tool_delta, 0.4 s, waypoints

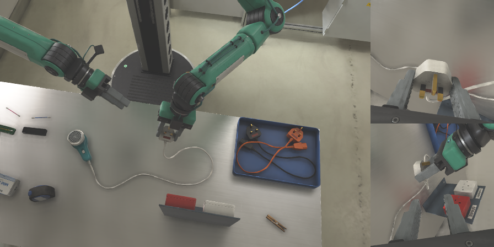R -192 780 415, 74 58 -34, 53 -82 -24, 33. L -64 906 364, -36 88 -32, 93 33 -14, 48. Camera 1876, 0 91 41, 100 1 0

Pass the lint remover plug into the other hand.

R494498558500500500500 L492491475532507510490
